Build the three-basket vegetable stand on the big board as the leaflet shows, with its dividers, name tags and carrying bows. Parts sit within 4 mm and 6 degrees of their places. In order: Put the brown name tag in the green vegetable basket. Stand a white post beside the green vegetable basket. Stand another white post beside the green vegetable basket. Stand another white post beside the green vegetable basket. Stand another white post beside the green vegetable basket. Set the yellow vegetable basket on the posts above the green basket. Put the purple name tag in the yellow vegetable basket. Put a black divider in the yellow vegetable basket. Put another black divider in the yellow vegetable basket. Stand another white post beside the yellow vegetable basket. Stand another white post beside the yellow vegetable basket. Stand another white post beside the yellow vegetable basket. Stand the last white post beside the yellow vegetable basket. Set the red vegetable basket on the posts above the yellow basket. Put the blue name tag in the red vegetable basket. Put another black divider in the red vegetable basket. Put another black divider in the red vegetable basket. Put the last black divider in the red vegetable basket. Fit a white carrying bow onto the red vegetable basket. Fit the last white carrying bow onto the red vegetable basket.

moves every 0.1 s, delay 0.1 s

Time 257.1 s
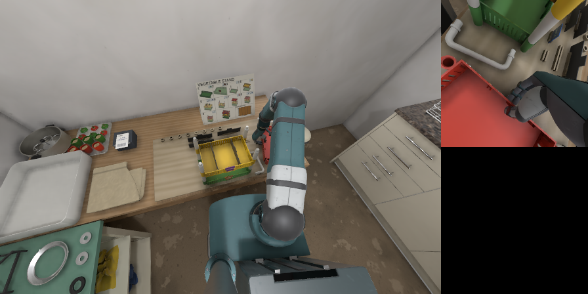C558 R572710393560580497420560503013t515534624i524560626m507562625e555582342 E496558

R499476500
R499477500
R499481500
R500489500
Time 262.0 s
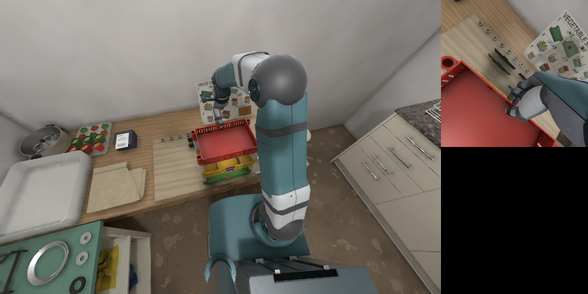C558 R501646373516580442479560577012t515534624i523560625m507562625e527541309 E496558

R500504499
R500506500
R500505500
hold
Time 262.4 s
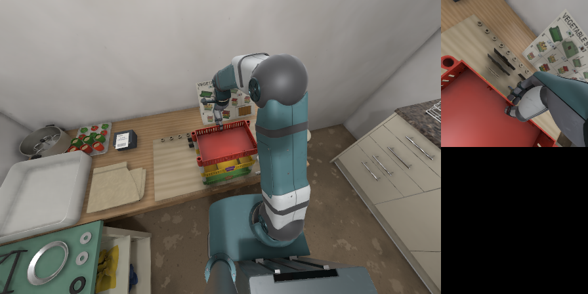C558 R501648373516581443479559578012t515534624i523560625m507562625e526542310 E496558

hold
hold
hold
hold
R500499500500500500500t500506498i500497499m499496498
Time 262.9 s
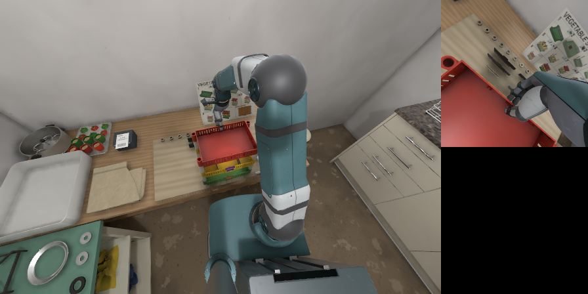C558 R501648373516581443479559578012t515534624i523560625m507562625e526542310 E496558

Rt499500500i500499500m500499500
Rt500498500i500502500m500502500
Rt500496500i500504500m500505500
Rt500496500i500505500m500505500
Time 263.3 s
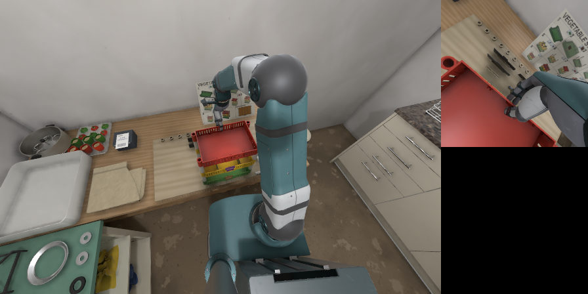C558 R501648373515581443479559578015t515532625i524561626m506562625e526542310 E496558

Rm500503500
Rt500498500i500502500
hold
R501496500
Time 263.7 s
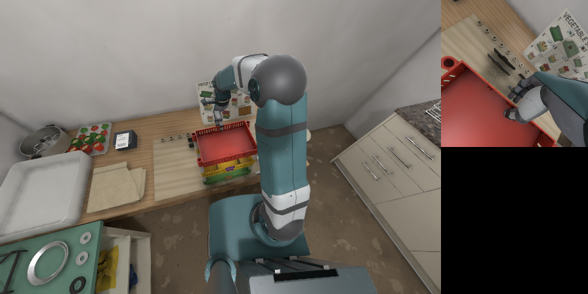C558 R501648373516581443479559578023t515528624i524566626m506567625e526542310 E496558

R501489500
R500482500
R500479499
R500479500
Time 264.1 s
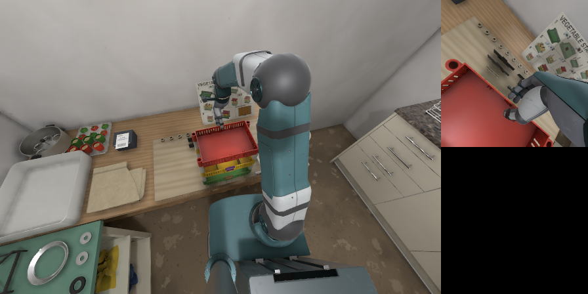C558 R501641373516581443479559578023t515528624i524566626m506567625e527540307 E496558

R500481500
R500486500
hold
R500499500
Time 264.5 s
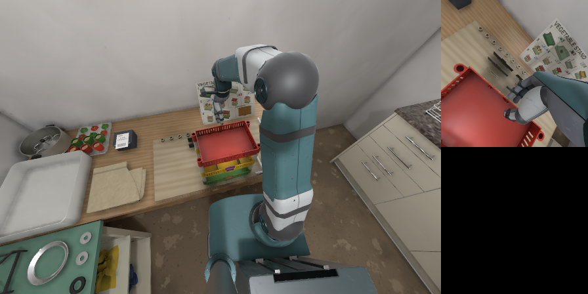C558 R501636373515581443479559578023t515528624i524566626m506567625e528539305 E496558

hold
hold
Rt505489500i498497500m498495500
Ri498492498m498493497
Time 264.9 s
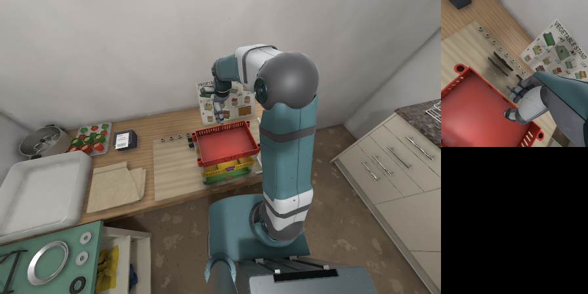C558 R501636373516581443479559578024t515528624i524566626m506567625e528539305 E496558

Rt505489500i499492498m498493497
Rt505492500i500492498m499493497
Rt505495500i500493497m500493496
Rt504497500i499493497m500493496
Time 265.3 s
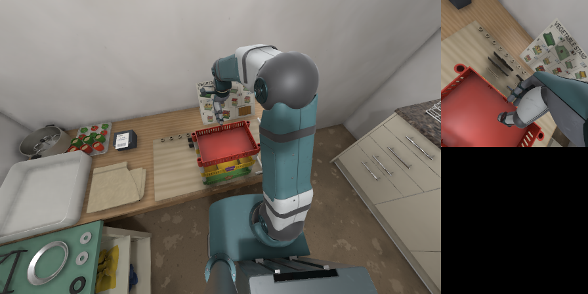C558 R501636373516581443479559578027t522514625i522556623m504557622e528539305 E496558

Rt504498500i499493497m501493496
Rt504499500i499493497m501494496
Ri499493497m500494496
Rt503499500i499493496m500494496
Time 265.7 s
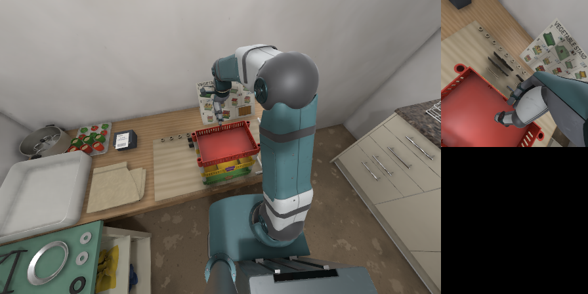C558 R501636373516581443479559578020t527512625i521546619m505548616e528539305 E496558

Rt503499500i499493496m500495497
Ri499494496m500495497
R500499500t502499500i499494496
R500494500t502499500i499496497e500494499
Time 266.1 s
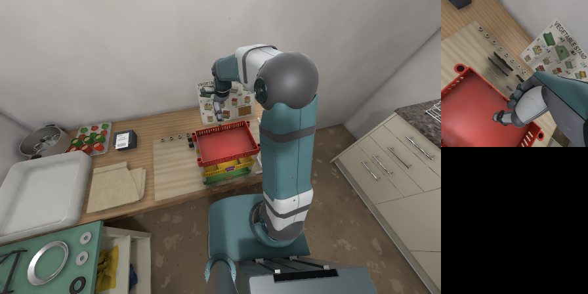C558 R501636373516581443479559578015t530511625i520539614m505542612e528539305 E496558

R500487500t502499500i499497498e500486499
R501481500t502499500i500499498e500480500
R501479500t502499500i500499498e500478500
R500483500t502499500e500481500
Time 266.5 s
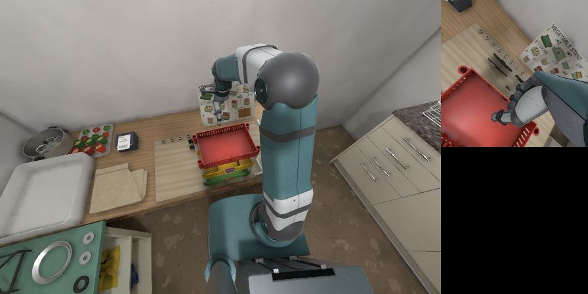C558 R501635373516581443479559578014t532510625i519535611m505541612e528540305 E496558

R500491500t502500500i500499498e500490500
Rt502500500i500499498
Rt502500500i500499498
R500499500t502500500i500499498
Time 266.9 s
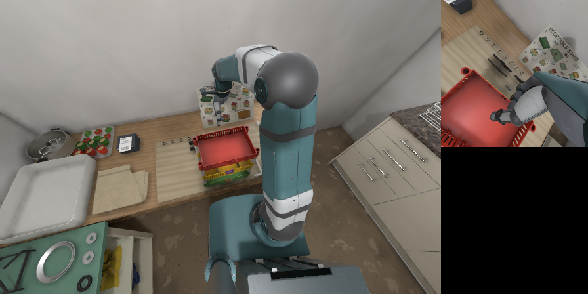C558 R501636373516581443479559578013t535509625i519534609m505541612e528539305 E496558

Rt502500500i500499498
Rt502500499i500499498
Rt502499499i500499498 B506500500
Rt502499499i500499498 B517500500
Rt502500500i500499498 B525500500
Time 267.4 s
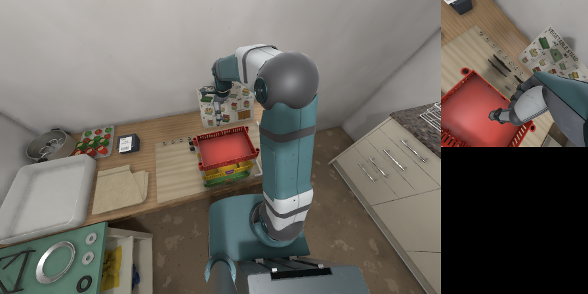C558 R501635373516581443479559578013t538508624i519532605m505541612e528539306 E496558

R500502504500500500500t502500500i500499498 B523500500
Rt502500500i500499498 B512500500
Rt502500500i500499498
Rt502500500i500499498
